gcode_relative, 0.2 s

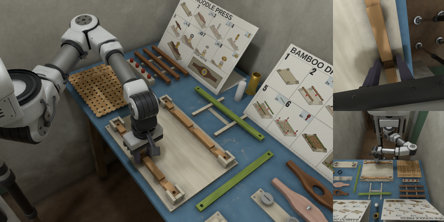R 501 -137 27, 0 1 -100, -100 0 0, 36. Base. Camera 217 -552 739, 47 53 -71, 79 -61 7

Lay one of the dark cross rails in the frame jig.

G91 G1 X0.1 Y0.9 Z7.9
